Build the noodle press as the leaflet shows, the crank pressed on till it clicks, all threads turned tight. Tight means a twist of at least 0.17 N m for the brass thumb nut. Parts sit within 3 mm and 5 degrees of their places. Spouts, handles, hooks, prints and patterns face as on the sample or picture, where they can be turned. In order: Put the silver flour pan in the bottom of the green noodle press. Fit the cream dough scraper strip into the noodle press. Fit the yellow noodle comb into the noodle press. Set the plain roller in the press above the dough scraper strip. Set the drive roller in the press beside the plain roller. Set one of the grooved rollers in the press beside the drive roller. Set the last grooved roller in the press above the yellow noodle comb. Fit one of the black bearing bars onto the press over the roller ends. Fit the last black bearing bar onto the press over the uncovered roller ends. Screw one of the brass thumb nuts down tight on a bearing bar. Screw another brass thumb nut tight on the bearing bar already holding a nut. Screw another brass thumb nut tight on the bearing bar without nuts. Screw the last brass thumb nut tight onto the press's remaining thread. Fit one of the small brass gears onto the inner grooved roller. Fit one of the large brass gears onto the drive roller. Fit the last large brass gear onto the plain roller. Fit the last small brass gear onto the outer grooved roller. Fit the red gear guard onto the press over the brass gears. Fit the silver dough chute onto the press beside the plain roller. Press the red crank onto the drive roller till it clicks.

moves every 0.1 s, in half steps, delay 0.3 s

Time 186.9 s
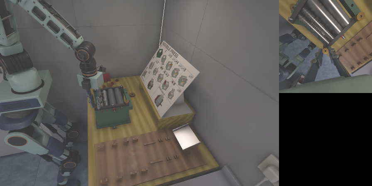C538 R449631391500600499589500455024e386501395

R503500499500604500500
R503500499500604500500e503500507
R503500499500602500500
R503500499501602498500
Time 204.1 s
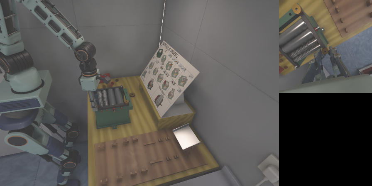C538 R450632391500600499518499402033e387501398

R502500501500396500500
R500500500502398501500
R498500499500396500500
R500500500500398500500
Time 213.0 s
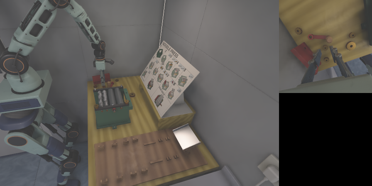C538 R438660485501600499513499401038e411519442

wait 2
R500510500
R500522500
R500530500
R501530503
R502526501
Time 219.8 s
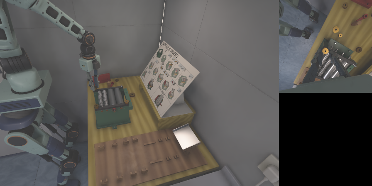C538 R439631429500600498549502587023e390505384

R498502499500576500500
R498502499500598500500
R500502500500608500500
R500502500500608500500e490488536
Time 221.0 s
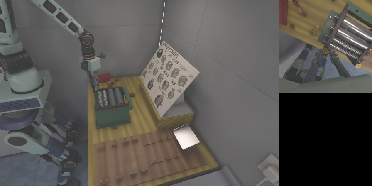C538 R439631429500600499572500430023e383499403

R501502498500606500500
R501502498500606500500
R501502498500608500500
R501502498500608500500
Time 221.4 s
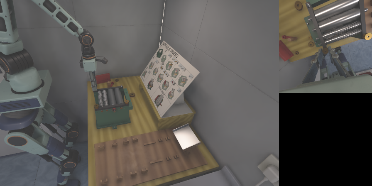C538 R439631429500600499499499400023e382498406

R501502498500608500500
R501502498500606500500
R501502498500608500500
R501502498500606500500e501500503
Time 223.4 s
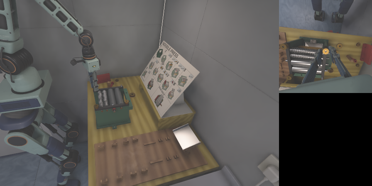C538 R439631429499600499430500571034e381498412

R500500500500396500500
R500498500500394500500
R500500500500396500500
R500500500500396500500
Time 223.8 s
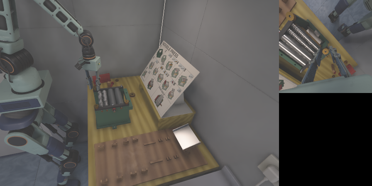C538 R439631429500600499401500512034e382498411

R500500500500394500500
R500500500500394500500e508500484
R500500500500396500500
R500500500500394500500
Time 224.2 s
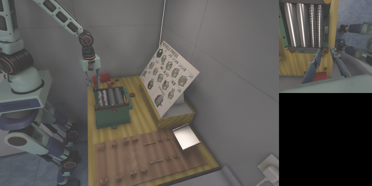C538 R439631429500600499428499430033e382498409

R500500500500394500500
R500500500500396500500
R500500500500396500500
R500500500500396500500
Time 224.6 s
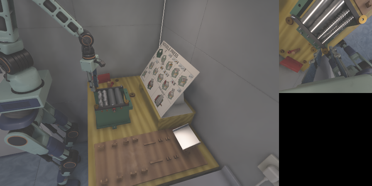C538 R439631429500600499500499400033e383498406

R500500500500396500500e508506475
R500500500500396500500
R501500498500394500500
R500500500500396500500
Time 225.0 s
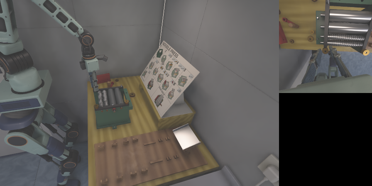C538 R439631429500600499563499423034e383499403

R500500500500396500500
R500500500500396500500
R500500500500394500500e514516457
R500500500500396500500
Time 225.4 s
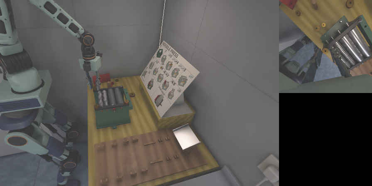C538 R439631429500600499600500500033e386500396

R500500500500396500500
R500500500500398500500
R500502500500418500500
R500502500500446500479
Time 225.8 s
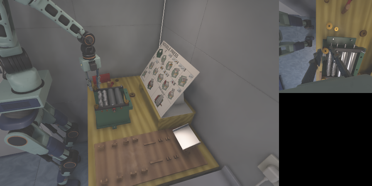C538 R439631429499600499570501571034e389504386

R499500502500490500500
R500500500500534500500
R498500499500572500500
R498500499500596500500
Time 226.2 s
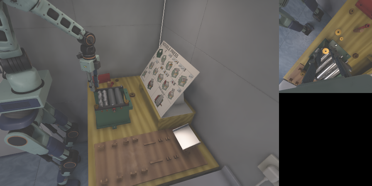C538 R439632429499600499525502597027e391507381

R500500500500604500500
R500500500500606500500e486484543
R500500500500606500500
R500500500500606500500
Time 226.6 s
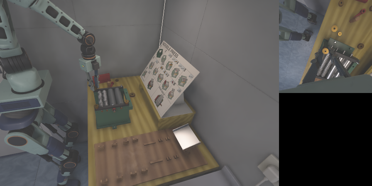C538 R439631429500600499573501568024e388503390

R500500500499604502500
R500500500499604502500
R500500500500604500500
R500500500500606500500
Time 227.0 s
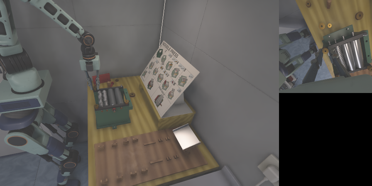C538 R439631429500600500600500495024e385500398

R500500500499606502500e498498515
R501500498499604502500
R501500498500604500500
R501500498500604500500
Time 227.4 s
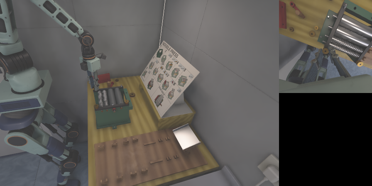C538 R439631429500600499567500426024e383499403

R501500498500606500500
R501500498500606500500
R501500498500606500500
R501500498500606500500
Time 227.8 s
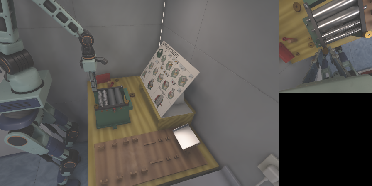C538 R439631429499600499495499400024e383498407

R501500498500606500500e500500504
R501500498500604500500
R501500498500604500500
R501500498500606500500
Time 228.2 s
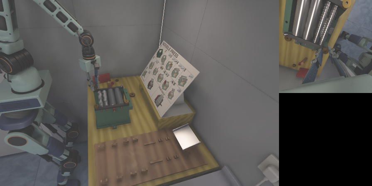C538 R439631430500600500425499434024e382498409

R501500498500606500500
R501500498499606502500
R501500498499604502500
R501500498499602502500
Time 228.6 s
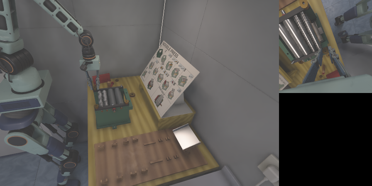C538 R439631430500600500400500507024e382498411

R499500497500584500500
R499500497500558500500
R499500497499532502500
hold
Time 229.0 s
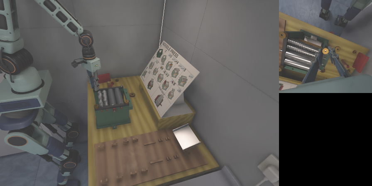C538 R439631430500600500432500574024e381498413

hold
hold
R499500497500476500510
R499500497500452500509
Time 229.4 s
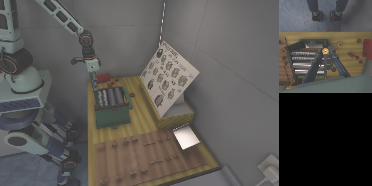C538 R439631430500600500449500586024e381498413

R500500500500424500500e503500488
R499500502500404500500
R500500500500398500500
R500500500500396500500
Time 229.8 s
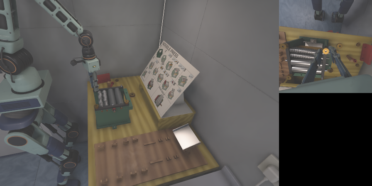C538 R439631429500600500430500571033e381498412

R500500500500394500500
R500500500500394500500
R500500500500396500500
R500500500500396500500
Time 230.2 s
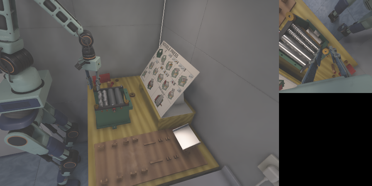C538 R439631429500600499401500512033e382498411

R500500500500396500500
R500500500500396500500e505502484
R500500500500396500500
R500500500500394500500
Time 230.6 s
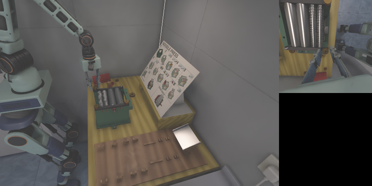C538 R439631429500600499429499430033e382498409

R500500500500394500500
R500500500500394500500
R500500500500396500500
R500500500500396500500
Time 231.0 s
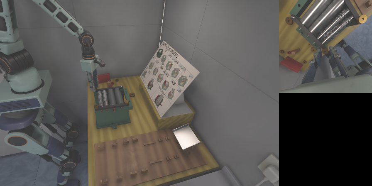C538 R439631429500600499499499400033e383498406

R500500500500396500500e508506475
R500500500500394500500
R500500500500394500500
R500500500500394500500
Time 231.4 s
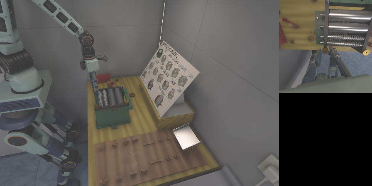C538 R439631429500600499570499429033e384499402

R500500500500396500500
R500500500500396500500
R500500500500394500500e515516456
R500500500500396500500
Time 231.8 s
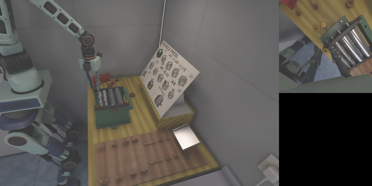C538 R439631429500600499600500500033e386500396

R500500500500396500500
R500500500500400500500
R500500500500416500500
R500500500500444500480
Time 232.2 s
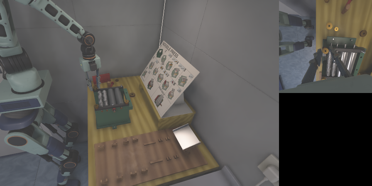C538 R439631429500600499570501571033e389504387

R500500500500490500500
R500500500500536500500
R498500499500572500500
R498500499500596500500
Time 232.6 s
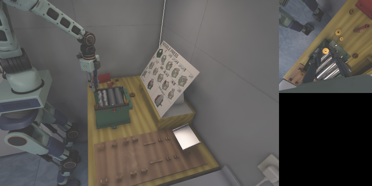C538 R439632429499600499525501597028e391507381

R500500500500606500500
R500500500499606502500
R500500500499606502500
R500500500497606501500e491490534
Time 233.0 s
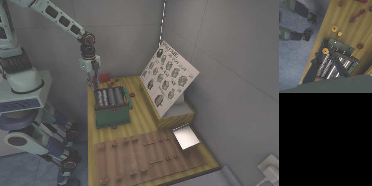C538 R439632429500600499573501568024e387502390

R500500500497604501500
R500500500500604500500
R500500500500604500500
R500500500500604500500
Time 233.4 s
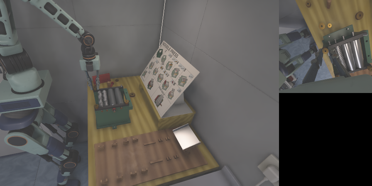C538 R439631429499600499600501496023e385500398

R501500498500606500500
R501500498500606500500
R501502498500604500500
R501502498500604500500e499498509
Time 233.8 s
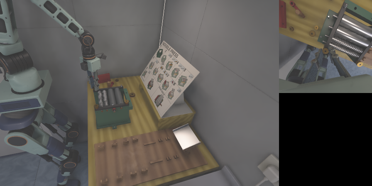C538 R439631429500600499567500426023e383499404

R501502498500606500500
R501502498500606500500
R501502498500604500500
R501502498500606500500
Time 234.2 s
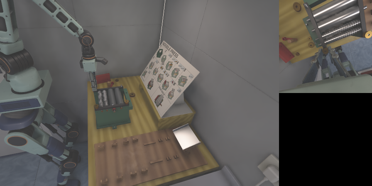C538 R439631429500600499495499400023e383498407

R501502498500606500500
R501502498500604500500
R501502498500604500500
R501502498499604502500e501500503
